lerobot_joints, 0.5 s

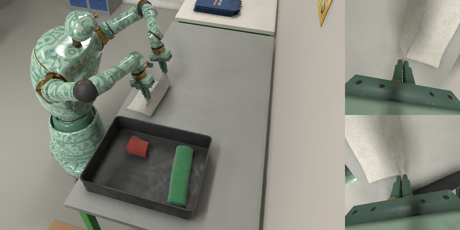R joints 140 23 -103 105 -109 97 -36, 555 -70 109, 26 -2 -97, 96 -8 26, 4. L joints 141 38 -106 108 -108 95 -56, 576 155 110, 25 -2 -97, -96 8 -25, 4. Torso joints 121. Base. Camera 952 -1039 1063, -18 67 -72, 96 27 1
{"right_j1.pos": 140.3, "right_j2.pos": 23.3, "right_j3.pos": -103.3, "right_j4.pos": 105.1, "right_j5.pos": -108.7, "right_j6.pos": 96.9, "right_j7.pos": -35.7, "right_grip.pos": 4, "left_j1.pos": 140.9, "left_j2.pos": 37.8, "left_j3.pos": -106.0, "left_j4.pos": 107.6, "left_j5.pos": -108.2, "left_j6.pos": 94.8, "left_j7.pos": -55.8, "left_grip.pos": 4, "t1.pos": 120.6, "forward.pos": 0.0, "left.pos": 0.0, "turn_left.pos": 0.0}

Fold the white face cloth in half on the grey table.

{"right_j1.pos": 138.8, "right_j2.pos": 24.2, "right_j3.pos": -103.1, "right_j4.pos": 116.5, "right_j5.pos": -113.1, "right_j6.pos": 95.1, "right_j7.pos": -24.2, "right_grip.pos": 0, "left_j1.pos": 139.5, "left_j2.pos": 42.4, "left_j3.pos": -106.0, "left_j4.pos": 121.2, "left_j5.pos": -113.6, "left_j6.pos": 92.3, "left_j7.pos": -43.7, "left_grip.pos": 0, "t1.pos": 120.6, "forward.pos": -0.1, "left.pos": 0.3, "turn_left.pos": 0.0}
